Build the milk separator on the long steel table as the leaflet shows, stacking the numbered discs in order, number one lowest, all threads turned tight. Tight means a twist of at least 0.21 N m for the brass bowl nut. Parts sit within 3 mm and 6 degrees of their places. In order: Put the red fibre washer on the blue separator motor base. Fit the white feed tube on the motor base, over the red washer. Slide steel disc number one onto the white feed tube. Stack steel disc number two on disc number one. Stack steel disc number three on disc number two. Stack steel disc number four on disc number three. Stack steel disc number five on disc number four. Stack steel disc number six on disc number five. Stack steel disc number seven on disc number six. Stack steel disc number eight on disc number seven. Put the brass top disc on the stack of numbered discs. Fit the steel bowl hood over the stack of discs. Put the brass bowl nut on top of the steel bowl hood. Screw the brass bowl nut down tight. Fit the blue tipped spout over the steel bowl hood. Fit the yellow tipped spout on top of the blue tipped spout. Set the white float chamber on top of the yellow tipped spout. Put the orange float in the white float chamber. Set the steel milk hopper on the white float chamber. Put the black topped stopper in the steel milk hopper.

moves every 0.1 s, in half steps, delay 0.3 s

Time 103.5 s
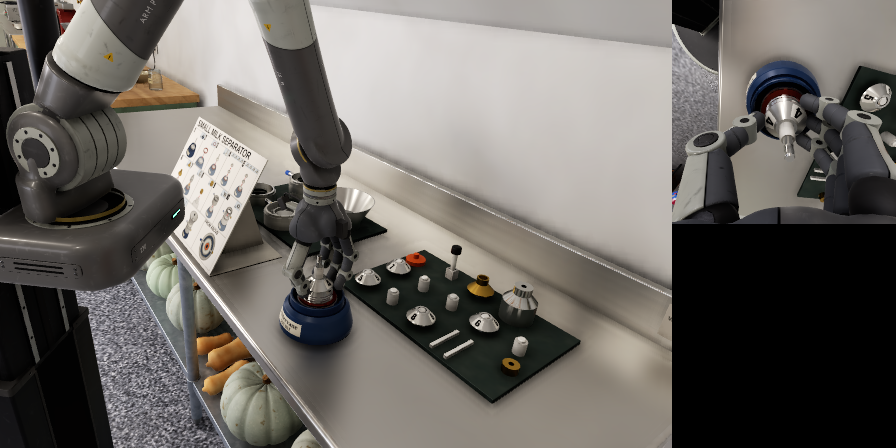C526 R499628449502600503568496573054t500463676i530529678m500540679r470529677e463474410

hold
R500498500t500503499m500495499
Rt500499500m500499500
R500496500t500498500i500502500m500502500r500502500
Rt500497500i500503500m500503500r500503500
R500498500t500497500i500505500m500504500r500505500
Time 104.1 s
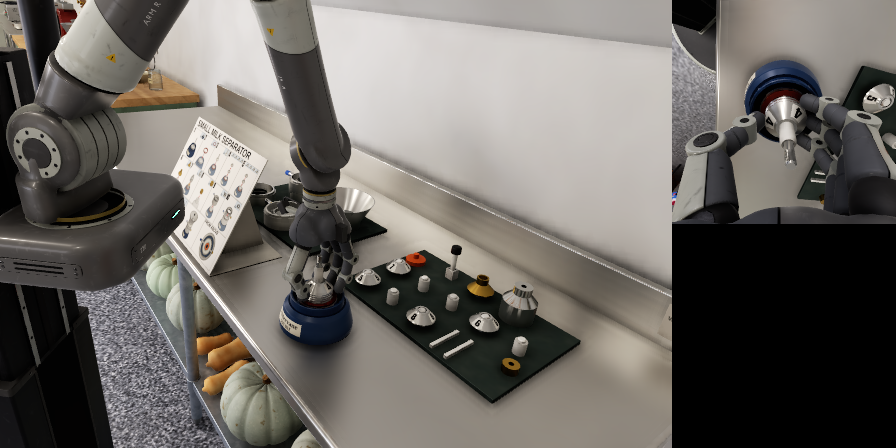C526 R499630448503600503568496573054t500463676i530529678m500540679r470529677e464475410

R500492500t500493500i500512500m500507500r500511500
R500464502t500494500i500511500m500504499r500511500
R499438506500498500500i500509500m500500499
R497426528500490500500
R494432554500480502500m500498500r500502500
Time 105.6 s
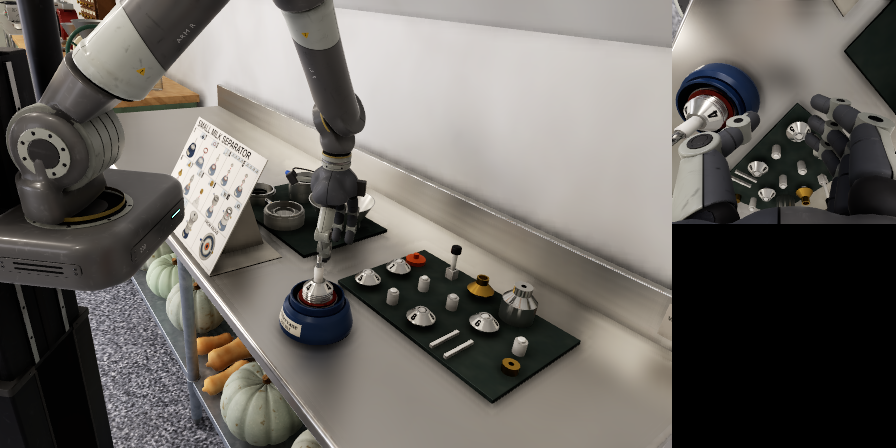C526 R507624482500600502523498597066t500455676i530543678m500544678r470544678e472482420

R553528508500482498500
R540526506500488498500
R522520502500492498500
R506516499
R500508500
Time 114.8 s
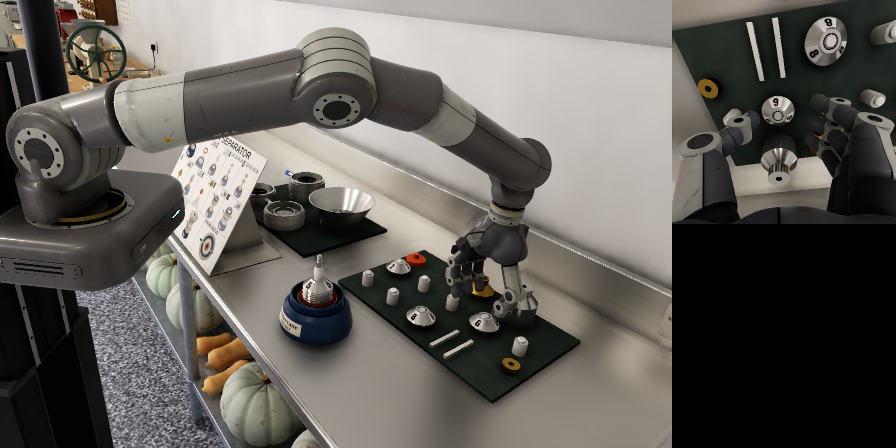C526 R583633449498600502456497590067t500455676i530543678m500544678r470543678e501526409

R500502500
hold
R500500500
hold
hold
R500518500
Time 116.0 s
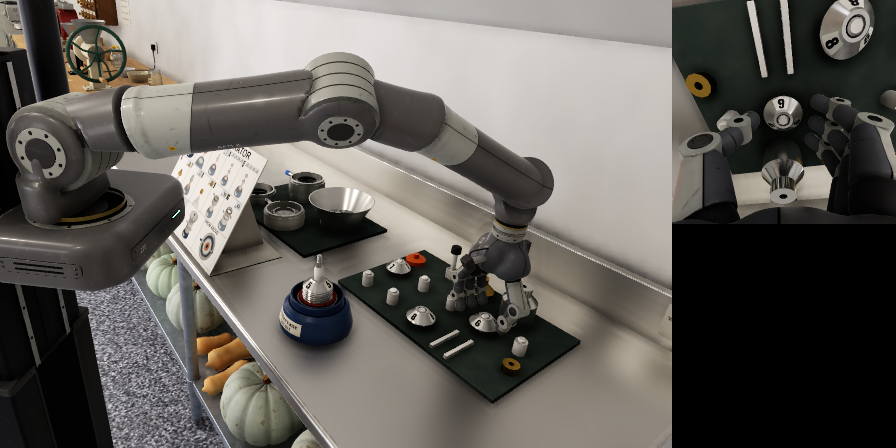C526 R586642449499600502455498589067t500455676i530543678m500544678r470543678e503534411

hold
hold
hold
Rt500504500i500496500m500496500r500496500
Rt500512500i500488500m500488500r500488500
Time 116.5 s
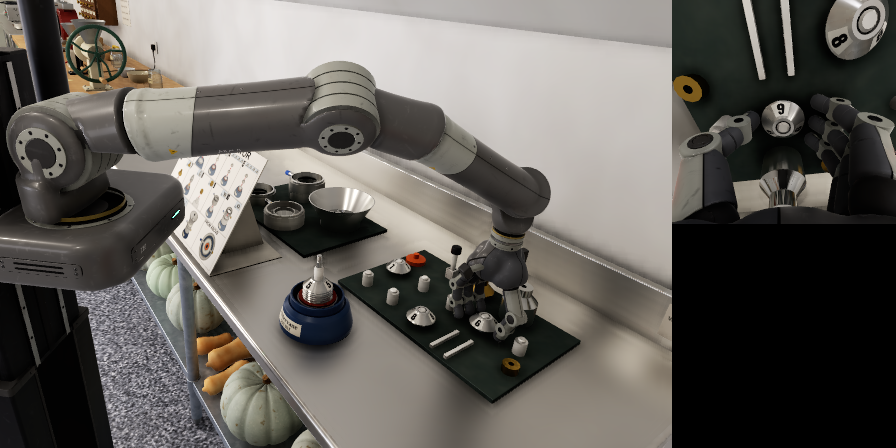C526 R585645449499600502455498589067t500455676i530543678m500544678r470543678e503536411

Rt500512500i500488500r500488500
Rt500512500i500488500m500488500r500488500
Rt500501500i500497500m500499500r500498500
R500502500t500503499i500502500m500497499
Rt500506498i500502500m500495499r500502500
Rt500509498i500500499m500494499r500499499
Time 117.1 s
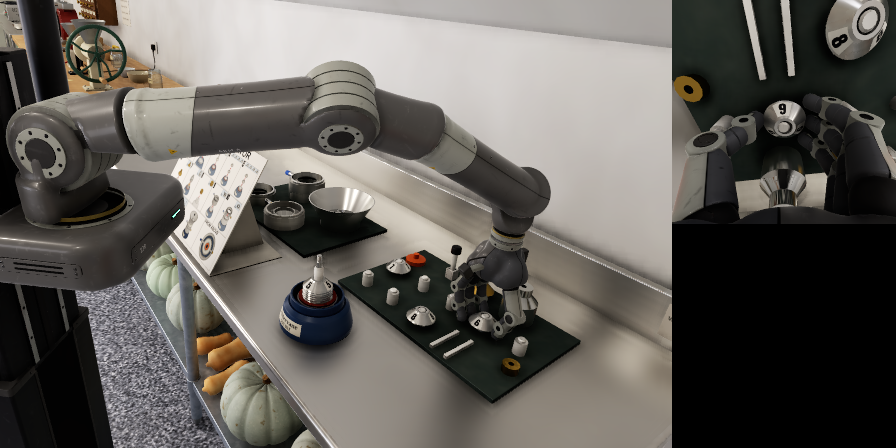C526 R585645449499600502455498589054t500461676i530533678m500538678r470533678e503536411

R500496500t500508498
R498468502t500509498i500497499m500492499r500498499e493482487
R490438501e490456485
R460432499e477424471
R428442500t500507499
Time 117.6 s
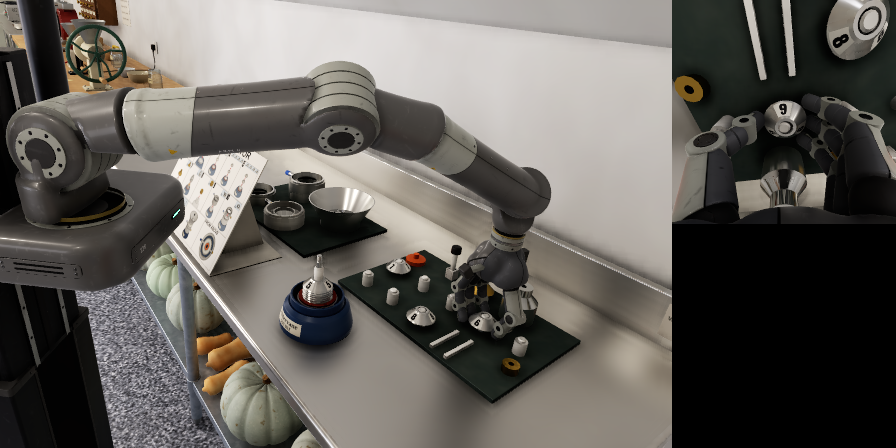C526 R586645449499600502455498589054t500462676i530531677m500539678r470530677e503536411

R408452498m500490498
R401454499
R401456501
R401458501
R399458501e447430472
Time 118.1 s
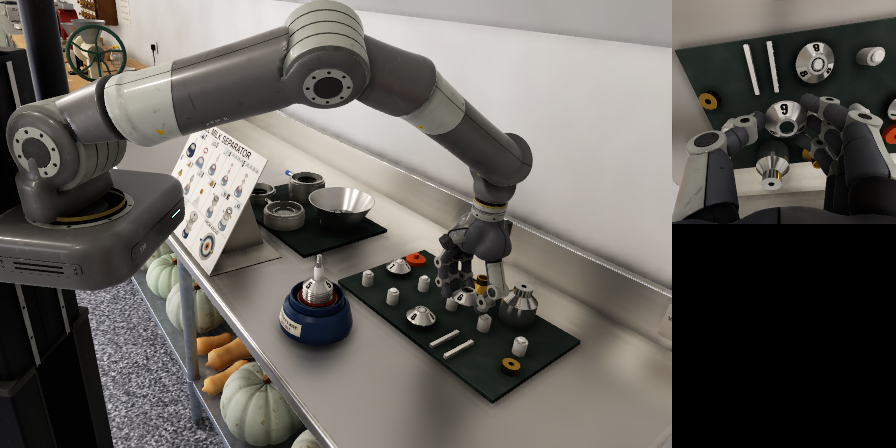C526 R572630449500600502455498589054t500463676i530529677m500540679r470530677e496516403

R400458499
R401456499
R403456501
R401458501
R401458501
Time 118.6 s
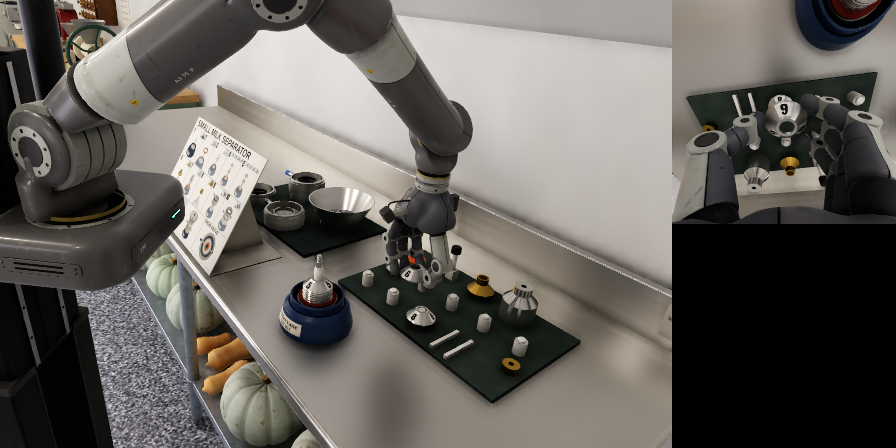C526 R544618449500600502455498589054t500463676i530529677m500540679r470530677e481494395

R403458499
R405460501
R413470500
R426484500
R450508500
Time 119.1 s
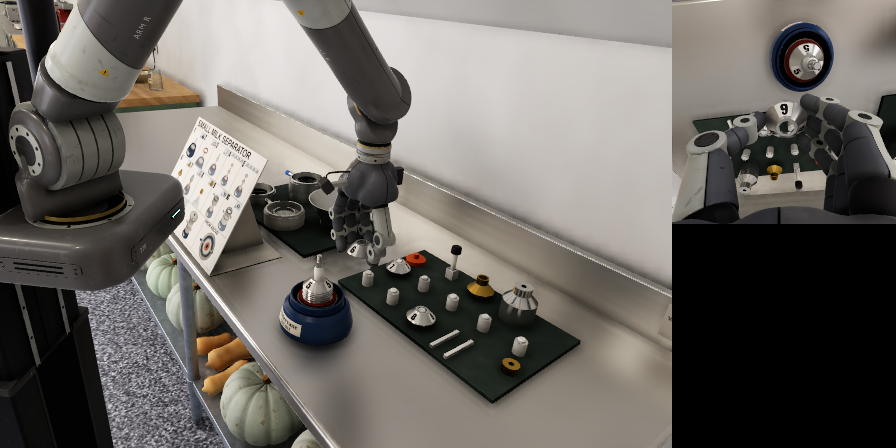C526 R517607449500600502455498589054t500463676i530529677m500540679r470530677e461476395

R474528501
R490530503
R498522500
R500510500
hold
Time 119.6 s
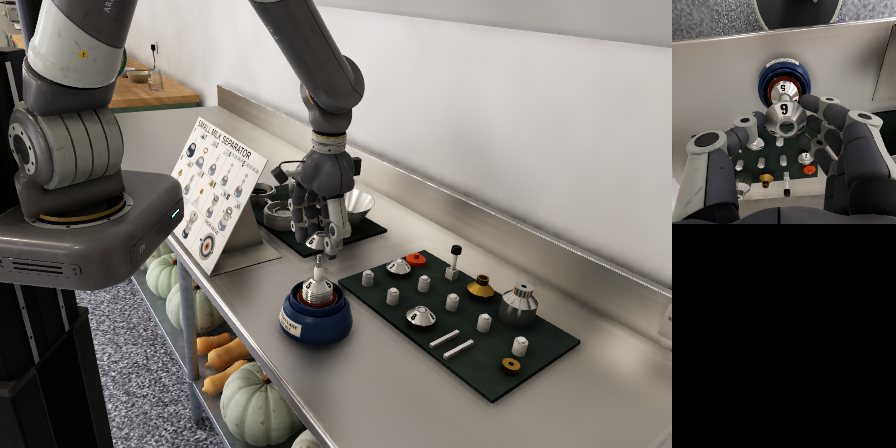C526 R500606449500600502455498589054t500463676i530529677m500540679r470530677e450468397

hold
R500500500
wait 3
R500504498502500500500
R502512498504500502500e514512481
R502534498
R502558498
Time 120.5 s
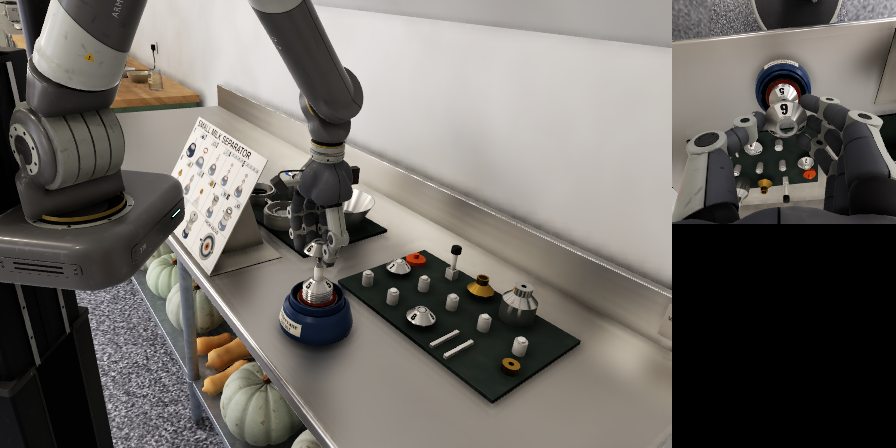C526 R500609449499600502455498589054t500463676i530529677m500540679r470530677e452470397

R500566500
R500560502
R498544500
R498530500
R498514500
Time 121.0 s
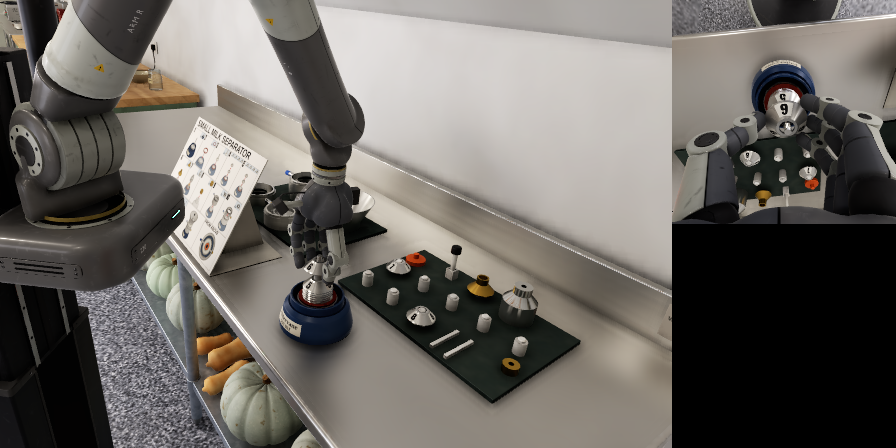C526 R500620448497600504455496589054t500463676i530529677m500540679r470530677e462476395

R500504500
hold
hold
R500498500t500505499m500492498
Rt500502500m500497500
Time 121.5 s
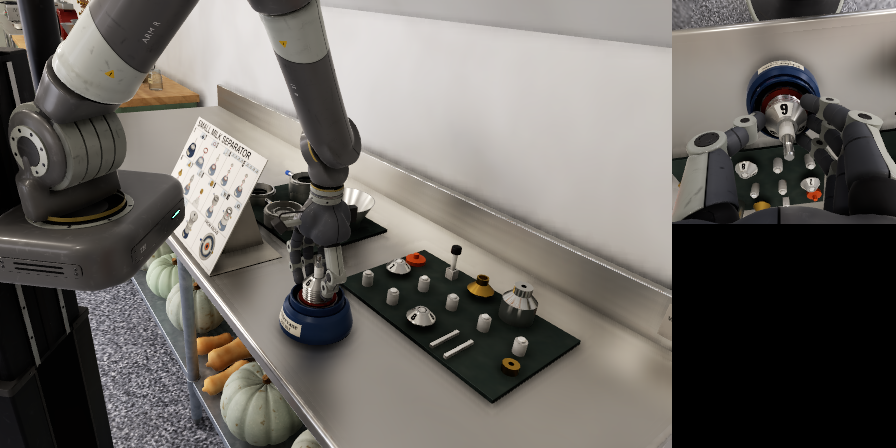C526 R500627448498600504455496589054t500463676i530529677m500540679r470530677e467479397

R500496500t500499500i500501500m500501500r500501500
Rt500498500i500502500m500502500r500502500
R500496500t500496500i500504500m500503500r500504500
R500492500t500495500i500505500m500504500r500505500
R504472504t500493500i500511501m500506500r500511501
R514454516i500510501m500502500r500510501
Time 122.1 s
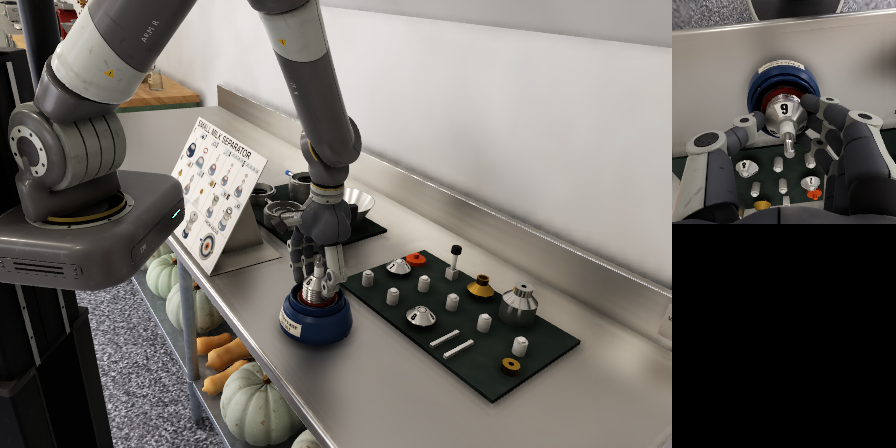C526 R500627448498600504455496589057t500462676i530530677m500542679r470530677e467479397

R538472540500498500500i500508501m500498500
R559504563500496500500i500504500m500497499
R570522576500496500500r500502500
R570522576498496500500
R566518574498496498500i500501500
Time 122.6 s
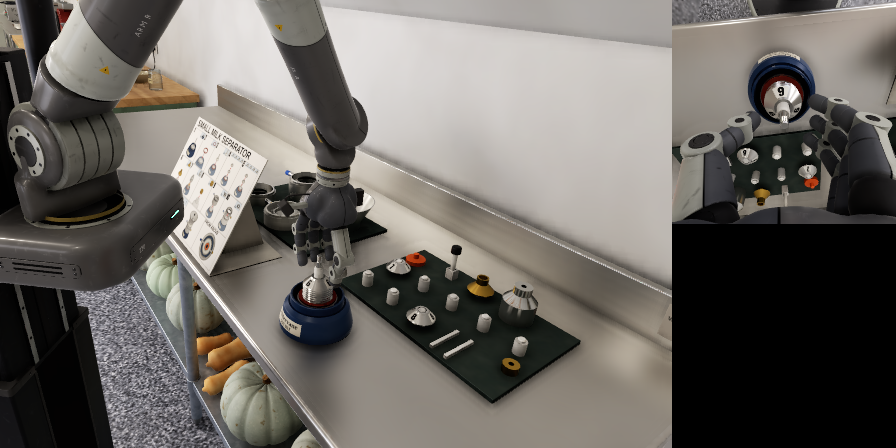C526 R503620451498600504455496589068t500456676i530540678m500546679r470541678e465478398

R568520574500496498500
R570522574500496498500
R570520574500496498500e547558548
R566518572500496498500e541558547
R563518569e532556552
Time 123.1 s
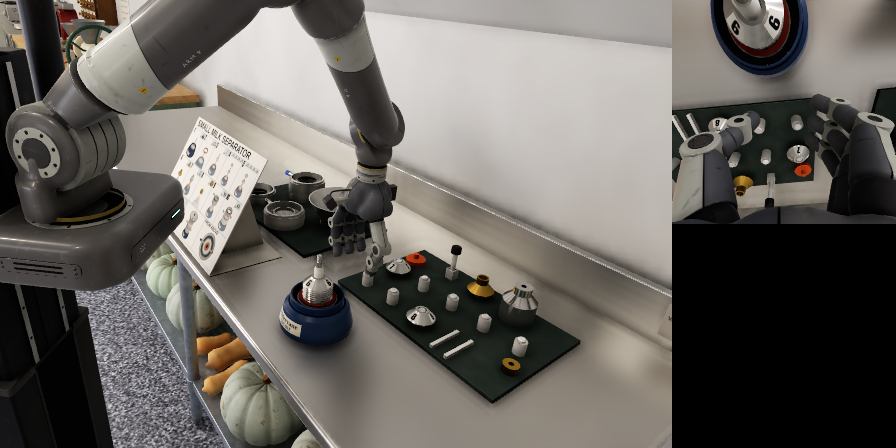C526 R523626473497600503451497587066t500455676i530543678m500543678r470543678e482492410

R557518563500498496500e527552549
R548516554500496496500
R538516538
R525518527
R514518516
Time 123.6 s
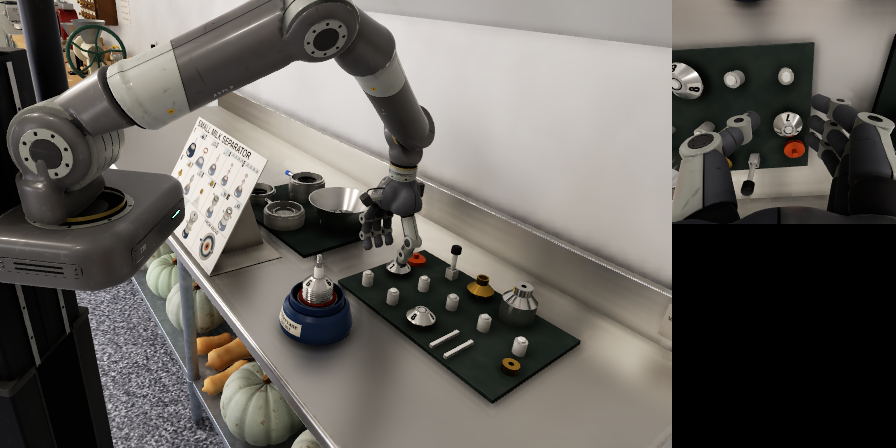C526 R541631493498600502448497586066t500455676i530543678m500543678r470543678e493509424

R506514505
R500508500
hold
hold
hold
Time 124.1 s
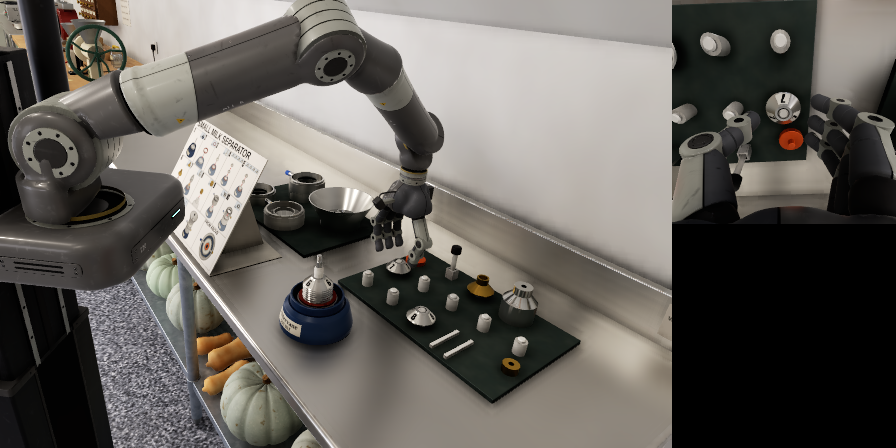C526 R547636500499600502447498585066t500455676i530543678m500543678r470543678e496516431

hold
R500518500
R500534502
R498538502
R498530502
R500520500
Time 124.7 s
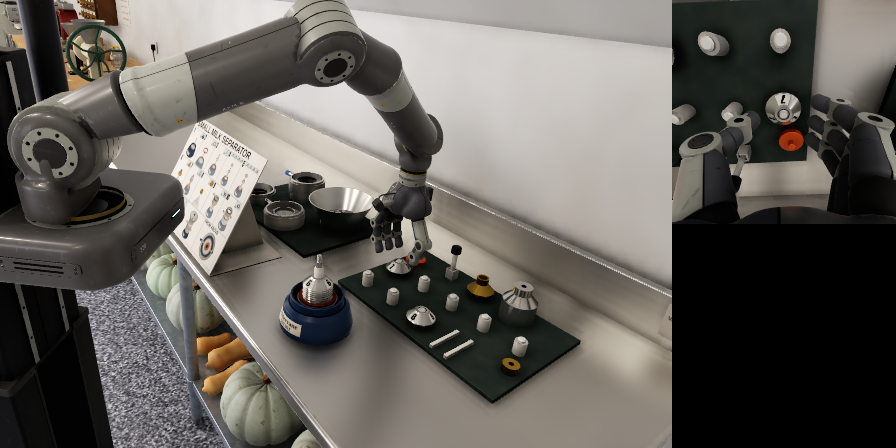C526 R547636500499600502447498585066t500455676i530543678m500543678r470543678e497517431

R502514498
R500510498
hold
hold
R500498500
